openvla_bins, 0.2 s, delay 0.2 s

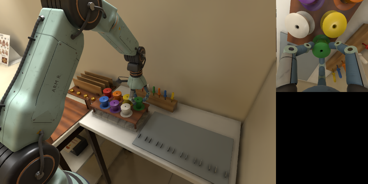R 1 39 828, 6 81 59, 56 -51 65, 43, tips 0 -31 146, 24 14 146, -26 14 145. Base. Camera 644, -5 -80 -60

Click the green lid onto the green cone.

128 127 128 128 128 128 50 128 125 130 133 131 131 123 131 131 128 128 128
